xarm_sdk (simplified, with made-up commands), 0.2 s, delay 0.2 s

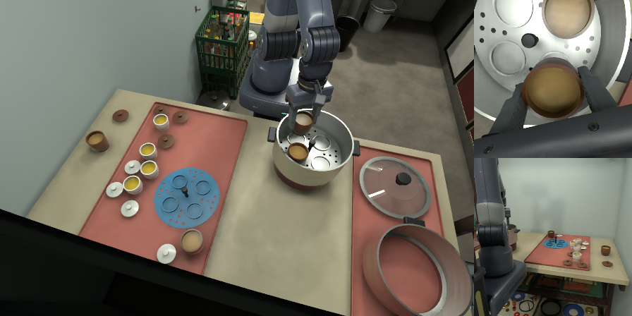R 338 134 177, 14 8 -99, 53 -85 1, 59. Base. Camera 835 60 738, -50 -12 -86, -25 97 1
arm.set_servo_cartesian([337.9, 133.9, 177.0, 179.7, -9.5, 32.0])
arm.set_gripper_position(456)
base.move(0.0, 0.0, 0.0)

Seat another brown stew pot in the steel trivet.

arm.set_servo_cartesian([338.2, 135.6, 145.1, 179.8, -9.7, 32.2])
arm.set_gripper_position(380)
base.move(-0.1, 0.1, 0.0)
